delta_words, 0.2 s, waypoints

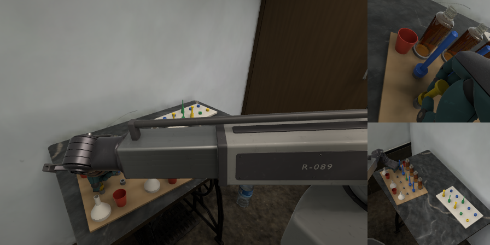R -260 458 417, -9 99 -5, -10 5 99, 0, tips 18 37 104, 19 57 103, 7 32 76, -8 29 69, -16 30 59. Base. Camera 499, 1 48 88, 100 -1 0

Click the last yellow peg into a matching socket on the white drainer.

R right 2 up 37 away 1t500504498i501495497m500499496r500499496l500500498 B500500500
